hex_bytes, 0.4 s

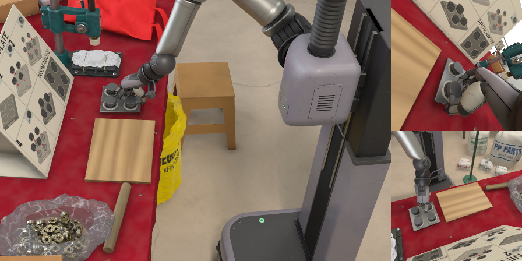R -136 1300 1454, 0 100 3, -94 -1 35, 18, tips 14 18 90, 14 60 92, 5 38 52, -8 36 47. Base. Camera 1322, 3 70 72, 100 -4 0

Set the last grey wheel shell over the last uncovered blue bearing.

800800800800800800C617F77AD8157F386281C800800800800800800800800800
